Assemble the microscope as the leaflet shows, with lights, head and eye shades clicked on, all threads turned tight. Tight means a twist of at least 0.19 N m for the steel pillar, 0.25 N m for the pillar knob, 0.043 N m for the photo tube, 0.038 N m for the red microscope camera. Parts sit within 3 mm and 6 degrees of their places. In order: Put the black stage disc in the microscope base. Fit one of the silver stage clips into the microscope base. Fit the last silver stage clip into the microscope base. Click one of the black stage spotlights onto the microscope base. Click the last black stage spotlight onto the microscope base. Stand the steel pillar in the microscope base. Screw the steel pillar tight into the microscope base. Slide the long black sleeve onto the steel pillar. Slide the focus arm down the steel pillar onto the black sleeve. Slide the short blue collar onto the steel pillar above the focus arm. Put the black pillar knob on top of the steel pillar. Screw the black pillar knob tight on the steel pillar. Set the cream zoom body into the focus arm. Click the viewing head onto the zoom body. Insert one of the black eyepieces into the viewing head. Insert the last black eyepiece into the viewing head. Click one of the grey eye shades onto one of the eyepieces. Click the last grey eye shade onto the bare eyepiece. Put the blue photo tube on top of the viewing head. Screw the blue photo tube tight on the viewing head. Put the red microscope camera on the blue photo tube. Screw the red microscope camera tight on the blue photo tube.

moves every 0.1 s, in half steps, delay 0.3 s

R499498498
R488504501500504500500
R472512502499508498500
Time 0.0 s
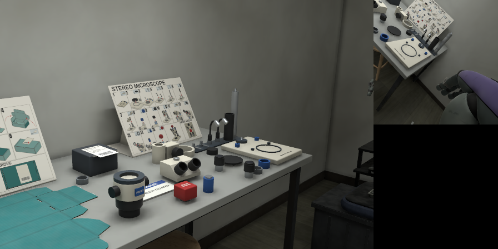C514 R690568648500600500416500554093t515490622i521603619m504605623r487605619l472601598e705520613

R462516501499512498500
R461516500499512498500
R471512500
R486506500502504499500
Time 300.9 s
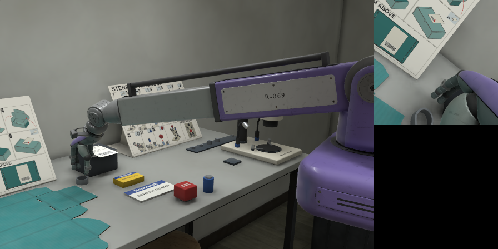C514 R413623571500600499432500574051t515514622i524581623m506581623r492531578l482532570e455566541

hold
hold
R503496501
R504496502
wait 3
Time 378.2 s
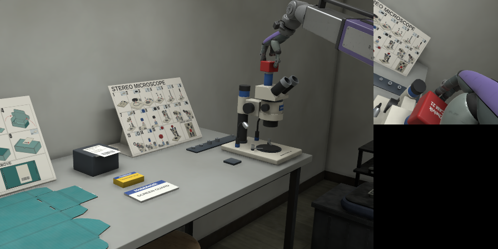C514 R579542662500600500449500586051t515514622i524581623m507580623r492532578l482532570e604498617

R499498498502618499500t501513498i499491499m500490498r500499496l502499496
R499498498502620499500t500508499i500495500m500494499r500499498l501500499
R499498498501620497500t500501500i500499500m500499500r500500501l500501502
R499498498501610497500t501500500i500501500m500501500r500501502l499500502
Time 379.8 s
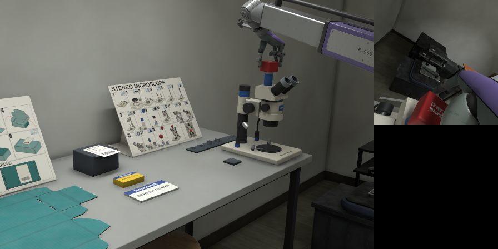C514 R579542662501600500588499548079t515500622i523594622m506595623r491531577l482531569e568497624

R501498497500470500500
R501498497500442500500
R502498499500414500500
R503498498501394502500
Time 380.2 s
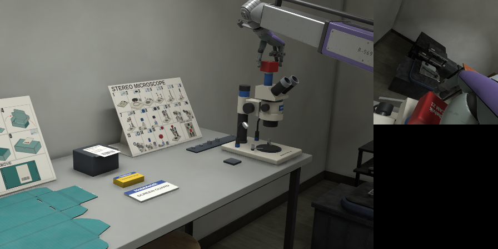C514 R579542662501600500587499549080t515499622i523595622m506596623r491531578l482532570e568497624

R503498498501384502500
R503498498501382502500
R502498499501384502500
R502498499501394502500t500503500i500497501m500497500
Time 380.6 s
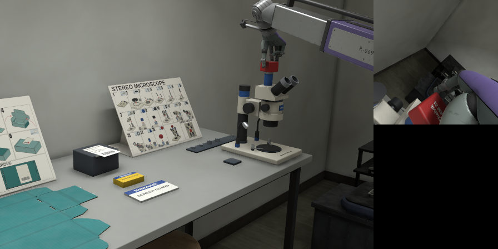C514 R578542662501600499551500586081t515499622i523595622m506596623r491531578l482532570e579498615

R502496499502414503500t500507500i500494501m500494500
R503496501502442503500t500510500i500491501m500491500
R503498501499470503500t500511500i500490501m500490500
Rt500509500m500489500
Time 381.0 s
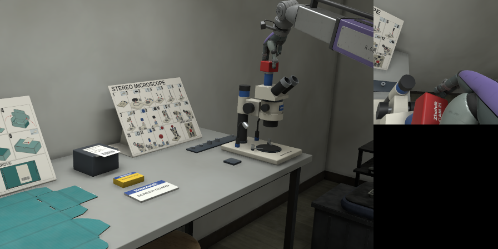C514 R578543662501600500475501597079t515500622i523594622m506595623r491531578l482532570e597498613

R501498497498498501500t500507500i500495500m500495500
R501498497501498502500t500505500m500495500
R502498499501496502500t500501500
R502498499500508500500t500496500i500501500m500499500
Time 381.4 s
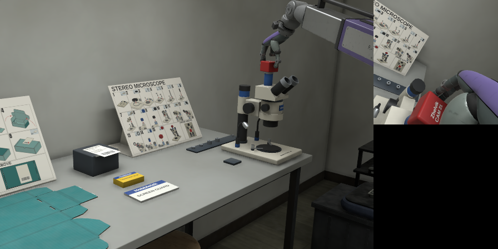C514 R578542662500600500450500587056t515512622i523583623m506583623r491531578l482532570e603498617

R502498499500530500500t500503499i500498500m500497499r500500498l501500499
R501498497500560500500t501509498i500495500m500493498r500499496l501499497
R501500497500588500500t501512498i500493500m500492498r500499496l502499496
R499498498499606498500r500499496l502499496
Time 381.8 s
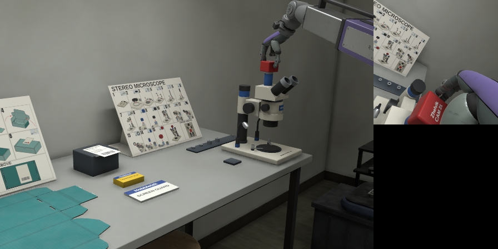C514 R579542662500600500451500587051t515514622i523581623m506580623r491531578l482532570e604498616

R499498498501614497500t500513498i499491499m500490498r500499496l502500496
R499498498501618497500t500507499i500495500m500494499r500500498l500500499
R499498498501618497500t500501500i500501500m499500500r500500501l499500502
R499498498501608497500t501500500m500501500r500501502
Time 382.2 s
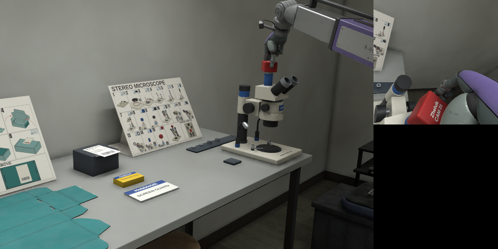C514 R579543662499600499502501600048t516516622i524579623m507579623r492530575l483531566e592498612

R499498498501588497500t501500500i500502500m500501500
R499498498499560498500t501499500m500501500r500500501
R502498499499528498500i500502500m500501500
Rt500495500i500505500m500505500
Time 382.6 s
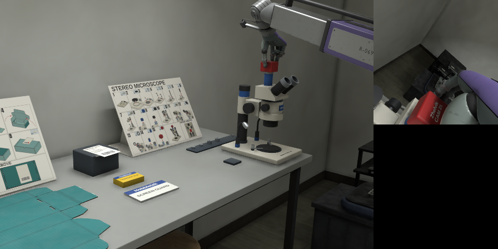C514 R579542662500600500572500569050t515515622i524580623m506579623r492530574l482531565e574497618

Rt500492500i500508500m500510500r500500501l500501503
Rt499489500i500510499m500511500r500501502
Rt499490500i500509499m500510500
Rl500501502
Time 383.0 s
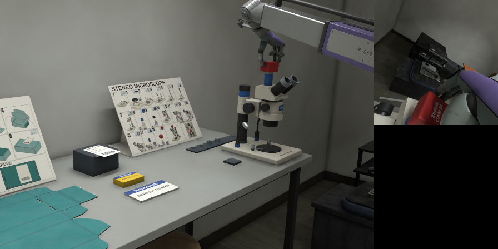C514 R579542662500600500588499548054t516513622i524583623m506582623r492530575l482531566e568497624

Rl500501502
hold
R502498499500502500500
hold
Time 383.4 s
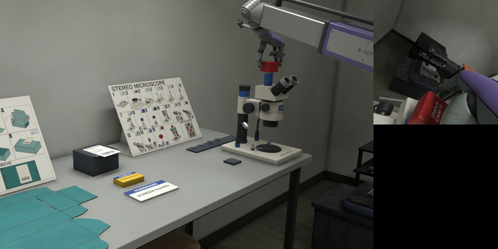C514 R579542662501600500588499548078t515500622i524594622m507595623r492531578l482532569e568497624

R502498499500486500500
R501498497500462500500
R501498497500432500500
R502498499501406502500
R503498498501390502500
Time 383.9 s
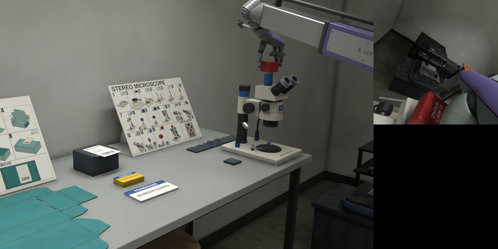C514 R578542662501600500587499550080t515500622i524595622m507595623r492531578l482532570e568497624

R503498498501384502500
R503498498501384502500
R502498499501384502500t500501500i500499500m500499500
R502496499501400502500t500504500i500496501m500496500
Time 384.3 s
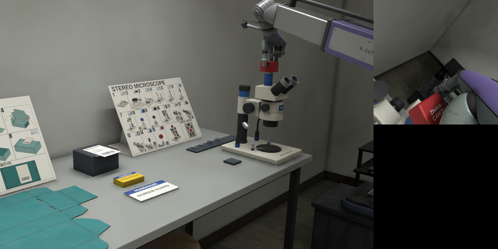C514 R578543662501600500545500589080t515500622i524595622m507595623r492531578l482532570e580498614

R503496501502422503500t500508500i500493501m500492500
R502498499502452503500t500510500i500491501m500490500
R502498499499476503500t500510500i500490500m500489500
Rt500508500i500494500m500494500
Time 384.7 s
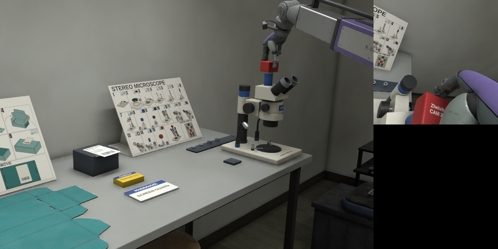C514 R578543662501600500471501596077t515501622i524593622m507594623r492531578l482532570e598498614

Rt500506500i500495500m500495500
R502500499500498500500t500499500m500499500
Rt501500500i500495500m500496499r500500498l501500499
R502498499500514500500t501506499i499492500m500493499r500499496l501499497
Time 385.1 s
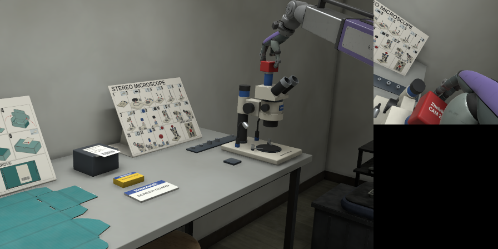C514 R579542662500600500450500587054t515513622i524582623m506582623r492531578l482532570e603498616

R502498499500538500500t501511498i499491499m500492498r500499496l502499496
R501498497500568500500r500499496l502499496
R499498496500596500500t500513498i499489499m499490499r500499496l502500496
R501498497502610499500r500499496l501499496
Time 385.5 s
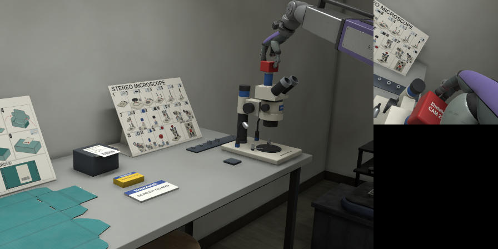C514 R579543662500600500452500588049t515515622i524579623m507579623r492531576l482532568e603498616

R501498497502618499500t500511499i500490500m500491499
R501498497501618497500t500505499i500496500m500497499r500500499l500499500
R499498498499618498500t500501500i500501500m500501500r500501502l500501502
R498498497501602497500t500500499m500501499l500501502
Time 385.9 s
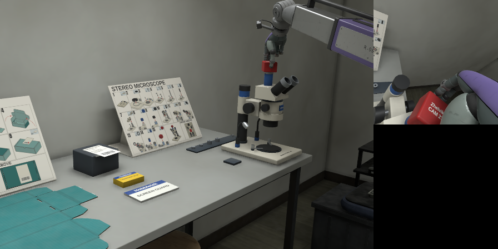C514 R579543662499600500509500600047t515515622i523577623m506577623r492530572l484531563e590498612

R499498498501578497500t500499500i500501500m500501500l500501502
R501498497499548498500t501499500i500501500m500501500
R502498499499522498500t501498500i500502500m500502500
R501498497t500495500i500506500m500506500r500500501l500500501
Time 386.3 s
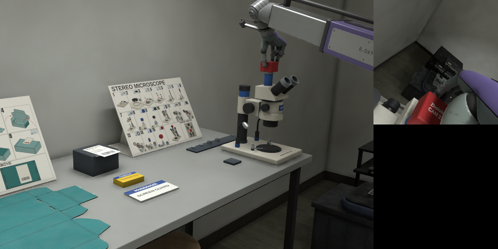C514 R579542662500600500576500565050t515514622i524579623m506579623r492530573l483531563e572497619

Rt500491500i500509500m500509500r500500502l500500503
Rt500489500i500511499m500511500r499501503
Rt500491500i500509498m500510500
Rm500506500r500500502l500501503
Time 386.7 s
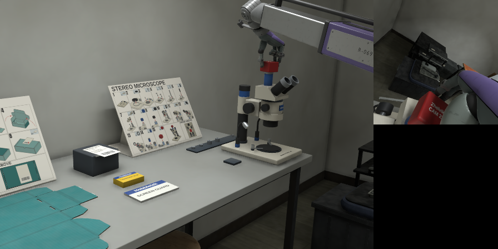C514 R579543662501600500588499548055t516512622i524582623m506583623r492531574l483531564e568497624

Rr500500501
R502498499r500500501
Rl499501502
R502498499500482500500
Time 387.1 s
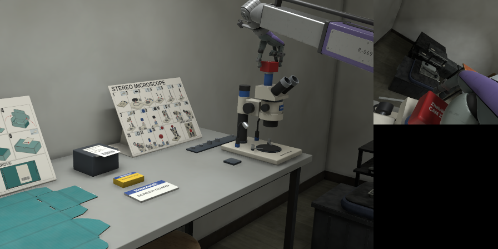C514 R578543662501600500588499548079t515500622i524594622m507595623r491531577l483531567e568497624

R502498499500458500500
R503498498501426502500
R503498498501402502500
R503498498501386502500
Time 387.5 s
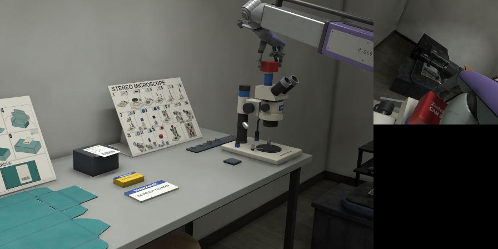C514 R578543662501600500584499554080t515500622i524595622m507595623r491531578l482532570e568497623

R501498497501382502500
R502498499501384502500
R502498499501388502500t500501500i500499500m500499500
R503496501501404502500t500505500i500495501m500495500
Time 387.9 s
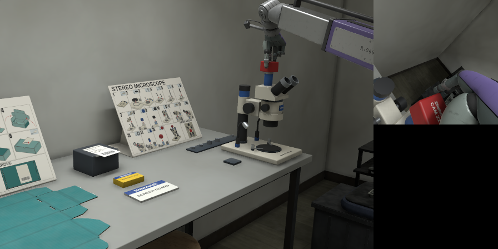C514 R578543662501600500532500595080t515500622i524595622m507595623r491531578l482532570e581498614

R503496501502426503500t500508500i500492501m500492500
R502496499502458503500t500510500i500490501m500490500
R502498499499482503500t500510500m500490500
R502500499498494501500t500508500i500494500m500495500
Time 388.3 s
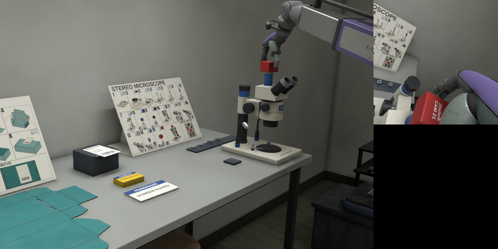C514 R578543662501600500462500592074t515502622i524592622m507592623r491531578l482532570e599498614

R502500499t500506500i500495500m500495500
R501498497500498500500t499504500i500495500m500496500
Rt500498500i500499500r500500499
R502498499500518500500t500503499i499497500m500496499r500499496l501500498
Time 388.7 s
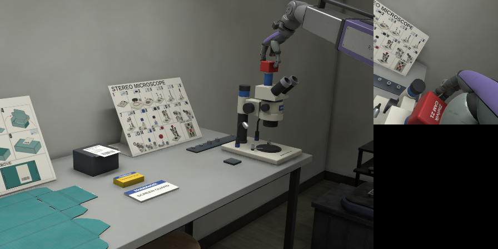C514 R579543662500600500449500586053t516514622i524582623m506582623r491531578l482532570e604498617

R502498499500544500500t501510499i499494500m500493499l502499496
R501498497500576500500t501510499r500499496
R501498497500598500500t500513498i500490499m499490498r500499496l502499496
R499498498502612499500m499489498r500499496l501499496
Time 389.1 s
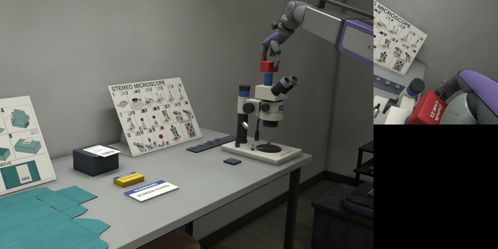C514 R579543662500600500456500590049t515515622i523579623m507579623r491531576l482532569e603498616

R499498498502618499500t500510498i500492499m500492498
R499498498501620497500t500504499i499498500m500497499r500500501l500500501
R501498497501616497500t501500500i500502500m500501500r500501502
R499498498501598497500t501500500m500502500
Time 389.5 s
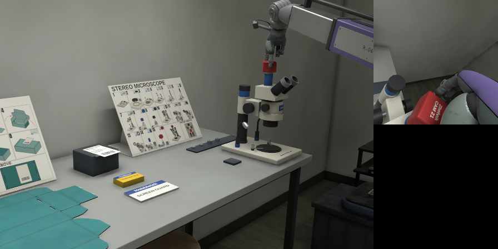C514 R579543662499600500522500598047t515515622i524578623m506578623r492530572l483530563e590498612

R499498498499574498500t501499500i500502500l500501502
R500498500499542498500m500501500
R502498499t500497500i500503500m500502500
Rt500494500i500506500m500508500r500500501l500500502
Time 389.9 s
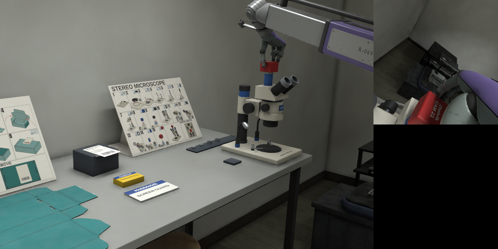C514 R579543662500600501581500558050t515515622i524580623m506580623r492530574l483531564e572498620

Rt500491500i500509500m500510500r500500502l500501502
Rt500489500i500511499m500511500r500500502l500501502
R502498499500502500500t500492500i500508499m500508500r500501502l500501502
Rl500501502
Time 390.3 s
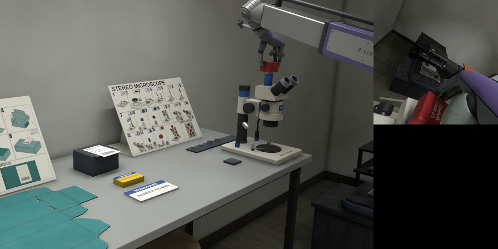C514 R579543662500600500588499548060t515510622i524585623m507586623r492531575l483531566e568497624

Rl500500502
Ri500501500
Rl500500502
R501498497500482500500
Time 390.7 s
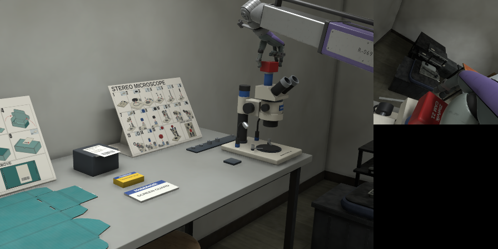C514 R579543662501600500588499547079t515500622i524595622m507595623r492532578l482532569e568497624

R501498497500456500500
R502498499500424500500
R503498498500400500500
R503498498501386502500
R502498496501380502500
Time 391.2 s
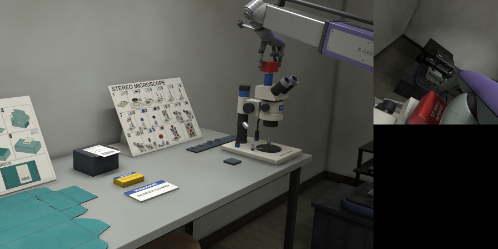C514 R578543662501600500577499564080t515500622i524595622m507596623r492532578l482532570e570498621

R503498498501382502500
R502498499501386502500t500501500i500499500m500499500
R503496501502404503500t500505500i500495501m500496500
R503496501502426503500t500508500i500492501m500492500
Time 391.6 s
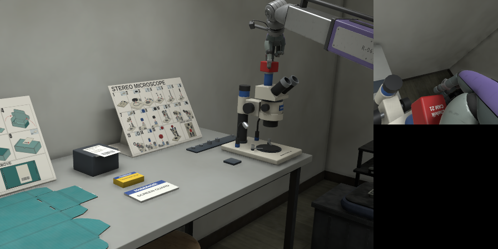C514 R578543662501600500510500599080t515500622i524595622m507596623r492532578l482532570e587498612

R503498501499456503500t500510500i500490501m500490500
R502498499499480503500t499510500i500492501m500489500
R502498499499494503500t499508500i500494500m500494500
R501498497500498500500t500506500i500496500m500495500
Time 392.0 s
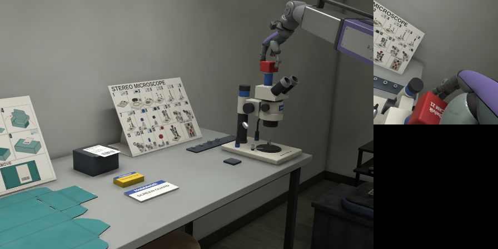C514 R579543662501600501452500588068t516506622i524589623m506590623r492532578l482532570e602498615

R499500498500498500500m500496500
R499498498500500500500t500497500i500497500
R500498500500518500500t500500499i500498500
R502498499500544500500t501506499i500496500m500495499r500499496l501500497
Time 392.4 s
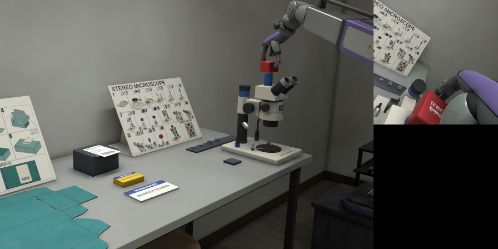C514 R579543662500600500447500585050t515515622i524581623m506581623r492532578l482532570e604498617

R501500497500576500500t501512498i499494500m500493498l501499496
R501500497500602500500r500499496
R501498497500616500500t500513498i499490499m499490498r500499496l501499496
R499498498501620497500t500510499i500492500m500492499
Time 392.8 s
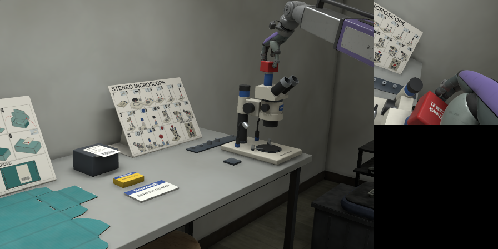C514 R579543662500600500464500593049t515515622i524579623m507579623r492531576l482532568e602498615

R499498498501620497500t500504500i500497500m500497500r499500500l501500500
R499498498501618497500t501500500i500501500m500501500r500501502l500500502
R501498497501598497500t501500500i500502500m500501500
R499498498501576497500t501499500m500501500l500501502
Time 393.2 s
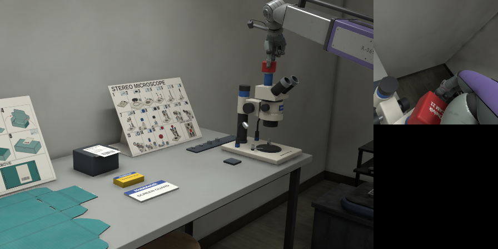C514 R579543662499600500540500591047t515515622i524578623m507578623r492530572l483531564e585498613

R502498499499544498500i500501500m500501500
Rt500497500i500503500m500502500
Rt500494500i500506500m500508500r500500501l500500501
Rt500490500i500509499m500510499r500500502l500501502
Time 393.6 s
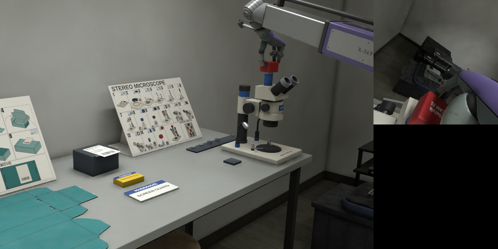C514 R578543662500600501586499551051t515514622i524581623m507581623r492531575l483531566e570498622

Rt500488500i500510499m500511500r499500502
Ri500508499m500508500l500501502
Ri500505499m500504500l500500502
hold
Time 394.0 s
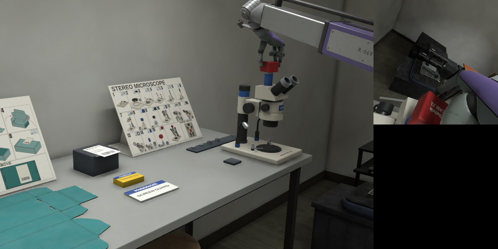C514 R579543662500600500588500548068t515506622i524589623m507590623r492531577l483532568e568497624

R502498499500502500500l500500502
hold
R502498499500498500500
R501498497500480500500
R501498497500454500500
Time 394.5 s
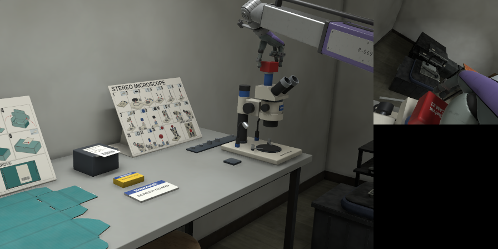C514 R579543662500600500588500548080t515500622i524595622m507595623r491531578l482532569e568497624

R502498499500422500500
R503498498501398502500
R503498498501384502500
R503498498501382502500
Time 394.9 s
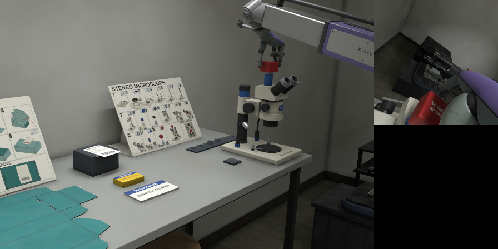C514 R578543662501600500581500559080t515500622i524595622m507595623r491532578l482532570e570498621

R502498499501382502500
R502498499502386503500t500502500i500498500m500498500
R503496501502404503500t500505500i500495501m500495500
R504496499502430503500t500508500i500492501m500491500
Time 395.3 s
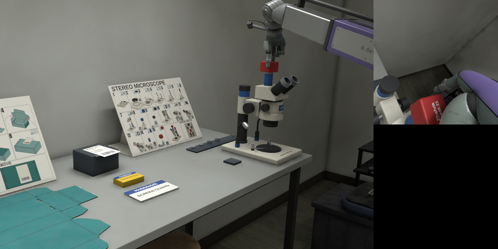C514 R578543662501600499519501598080t515500622i524595622m507595623r491532578l482532570e587498612

R502498499501460502500t500510500i500490501m500490500
R501500497499482503500t500510500i500492500m500489500
R502500499498494501500t500508500i500494500m500495500
Rt500506500i500494500m500495500
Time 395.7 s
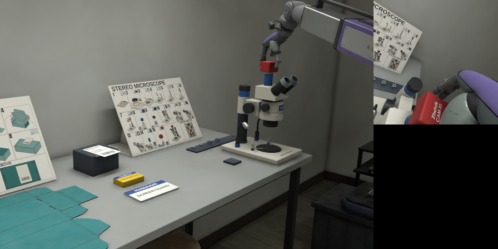C514 R579543662501600501455500589071t515504622i524590622m507590623r491532578l482532570e602498615

R500498500500498500500t500496500i500497500m500498500
R499498498500502500500t500501499i500495500m500495499r500499498l500500499
R501498497500522500500t500508499i499492500m500493499r500499496l501499497
R501498497500546500500t500511499i499492500m499492499l502499496
